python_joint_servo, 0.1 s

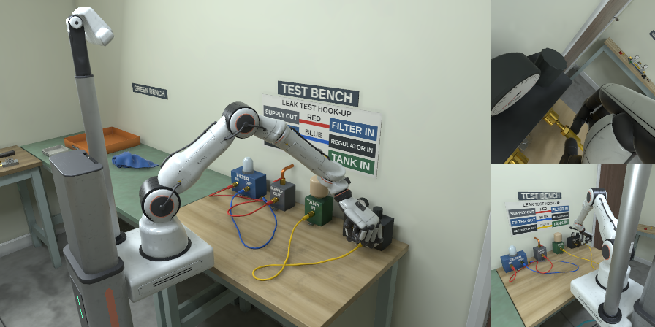R joints 19 45 86 -65 50 80, 674 -326 39, -8 -2 -100, 26 -97 0, 1, tips 27 50 154, 27 80 156, 9 64 89, -14 61 79, -31 59 73. Torso joints 531. Base. Camera -395 -1084 874, 55 75 -37, 80 -60 -3
arm.servo_j([0.328, 0.783, 1.509, -1.141, 0.868, 1.391])
arm.gripper.move(0.001)
arm.move_thumb(0.027, 0.050, 0.154)
arm.move_index(0.027, 0.080, 0.156)
arm.move_middle(0.009, 0.064, 0.089)
arm.move_ring(-0.014, 0.061, 0.079)
arm.move_little(-0.031, 0.059, 0.073)
torso.move(0.531)
base.move(0.000, 0.000, 0.000)

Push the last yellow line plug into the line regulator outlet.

arm.servo_j([0.326, 0.791, 1.494, -1.136, 0.874, 1.381])
arm.gripper.move(0.000)
arm.move_thumb(0.028, 0.065, 0.147)
arm.move_index(0.029, 0.066, 0.148)
arm.move_ring(-0.015, 0.060, 0.079)
arm.move_little(-0.030, 0.059, 0.073)
